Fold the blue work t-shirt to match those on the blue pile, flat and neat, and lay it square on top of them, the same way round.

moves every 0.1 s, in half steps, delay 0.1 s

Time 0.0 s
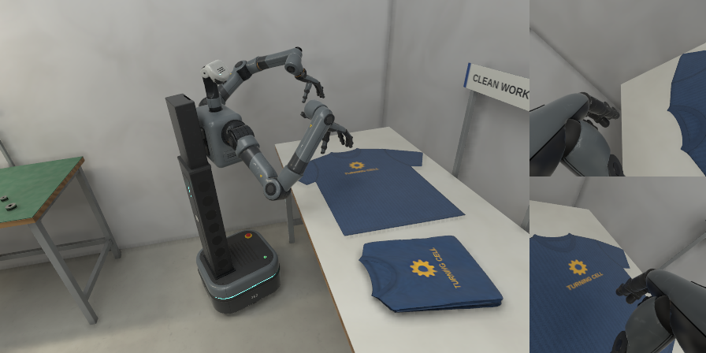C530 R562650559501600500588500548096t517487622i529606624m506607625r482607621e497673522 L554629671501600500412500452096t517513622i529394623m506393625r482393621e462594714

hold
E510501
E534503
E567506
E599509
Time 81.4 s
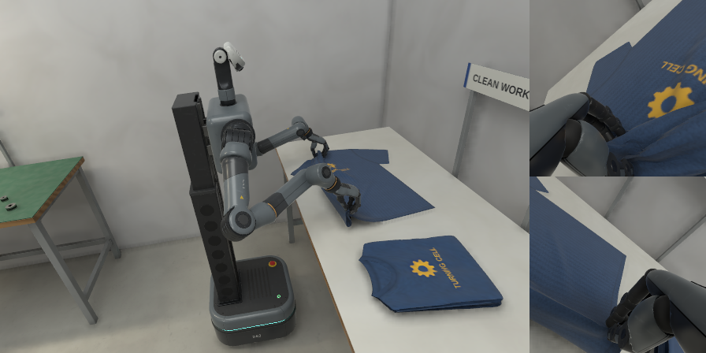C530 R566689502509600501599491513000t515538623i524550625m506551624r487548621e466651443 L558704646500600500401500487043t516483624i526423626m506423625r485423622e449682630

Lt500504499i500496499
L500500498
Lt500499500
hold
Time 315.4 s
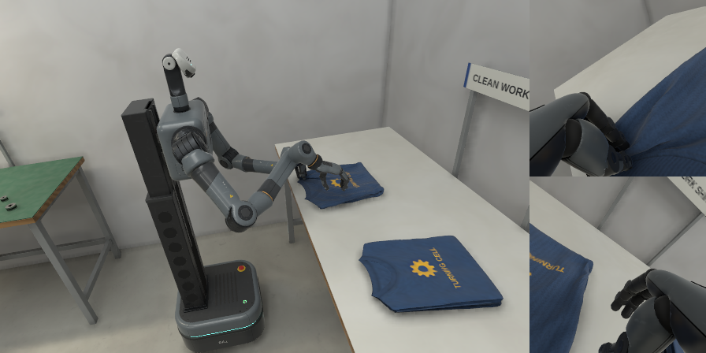C530 R557679526514599500599486496044t517516624i526577625m506577625r485577621e465661465 L531706598522597505486508401002t517468625i524450625m506448625r487452621e438678611

Lt502474491i499514494
hold
Lm500506497
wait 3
L502496502
L502490502500500502500
L502486502499502504500
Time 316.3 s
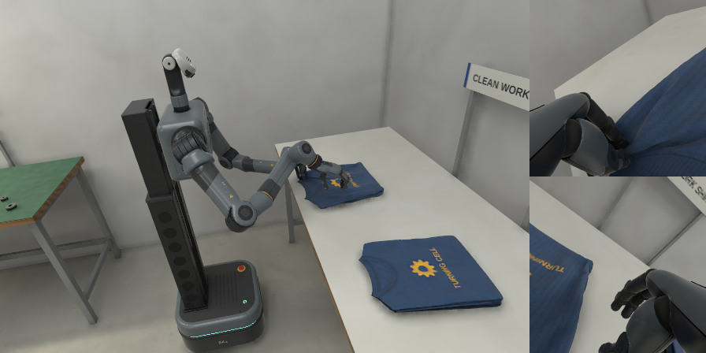C530 R557679526514599500599486496044t517516624i526577625m506577625r485577621e465661465 L531705598521598505485508401001t517466625i524448625m506448625r487453621e438678611

L504484503
L504482503500502502500
L502482502499502504500
L502480502499500504500
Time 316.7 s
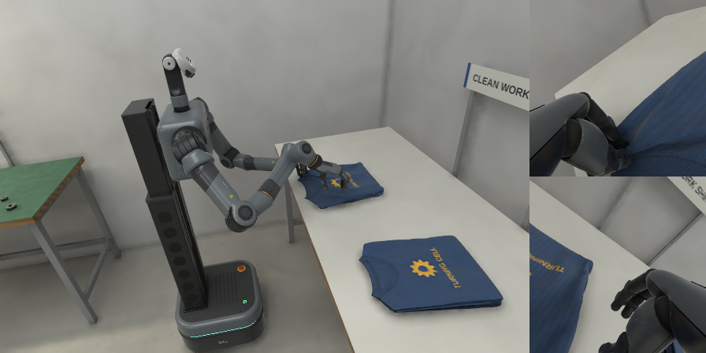C530 R557679526514599500599486496044t517516624i526577625m506577625r485577621e465661465 L532702599519598504484508402001t517465625i524448625m506448625r487453621e440677611

L504480503499500504500
L504482503499502504500e513492506
L504482503
L502486502500502502500
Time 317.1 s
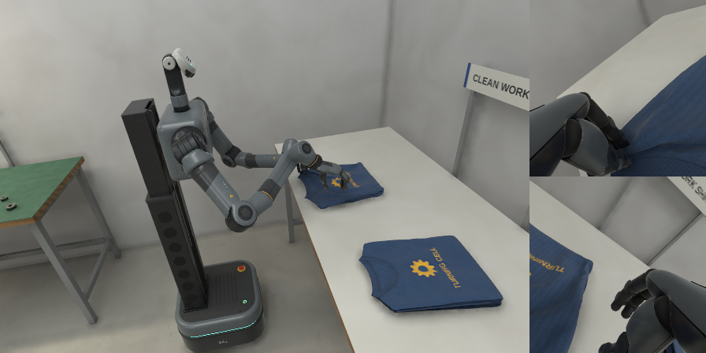C530 R557679526514599500599486496044t517516624i526577625m506577625r485577621e465661465 L532698599516599504483507402001t517465625i524448625m506448625r487453621e442676611

L502488500
L502492500500500502500
hold
hold
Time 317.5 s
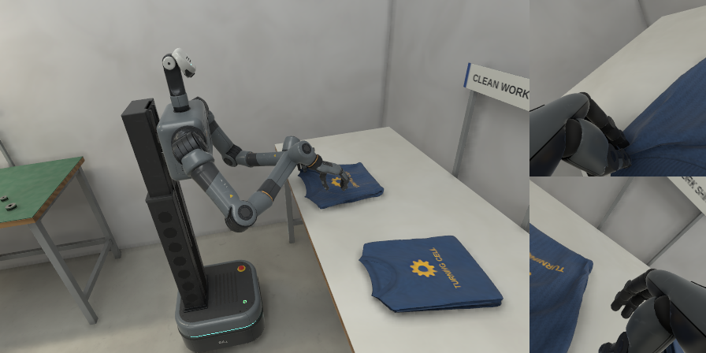C530 R557679526514599500599486496044t517516624i526577625m506577625r485577621e465661465 L533696599515599503482506402001t517465625i524448625m506448625r487453621e443675611

hold
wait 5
L509486505504506503500
L520472513506510503500
L524466514506512503500
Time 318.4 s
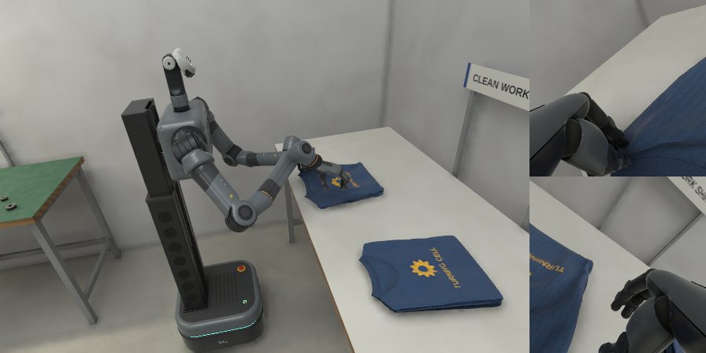C530 R557679526514599500599486496044t517516624i526577625m506577625r485577621e465661465 L534695600514599504480507402001t517465625i524448625m506448625r487453621e444675612

L524466514506512503500
L524466514506512503500
L524466514506512503500
L524466514504512503500
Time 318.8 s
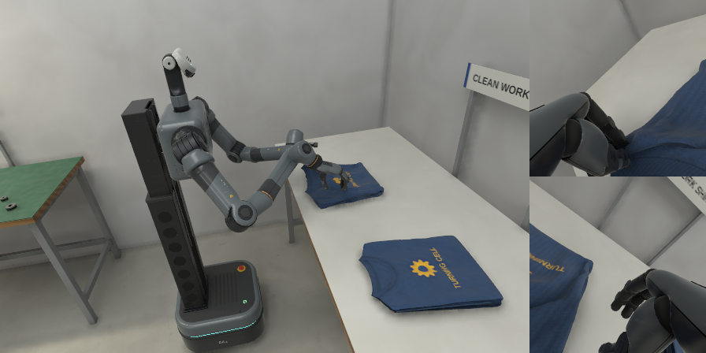C530 R557679526514599500599486496044t517516624i526577625m506577625r485577621e465661465 L539687603512599508471511405001t517465625i524448625m506448625r487453621e450672614

L524466514504514503500
L524466514506514503500
L524466514506512503500
L524466514506512503500
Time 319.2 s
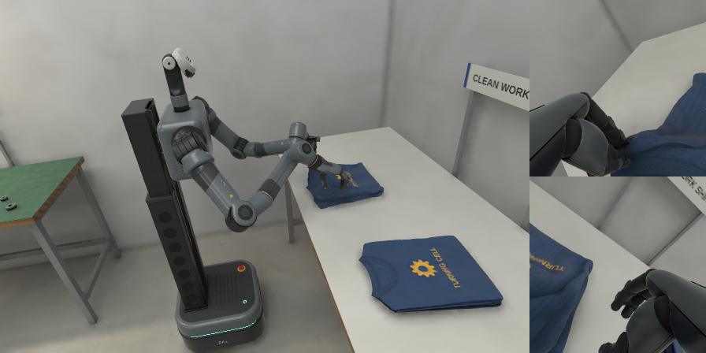C530 R557679526514599500599486496044t517516624i526577625m506577625r485577621e465661465 L544680606511599510462513409001t517465625i524448625m506448625r487453621e454668617

L524466514506512503500e524478518
L524466514506512503500
L524466514506512503500
L530468518506514499500
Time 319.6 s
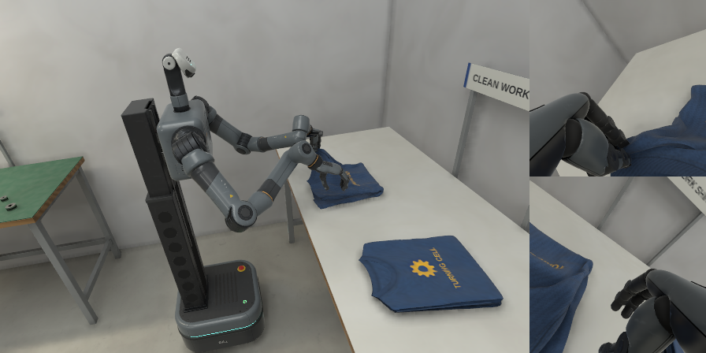C530 R557679526514599500599486496044t517516624i526577625m506577625r485577621e465661465 L550672609509599514453516413001t517465625i524448625m506448625r487453621e460663620

L537468524505516495500
L539468526505516495500
L541466526505518495500
L541468526505518495500
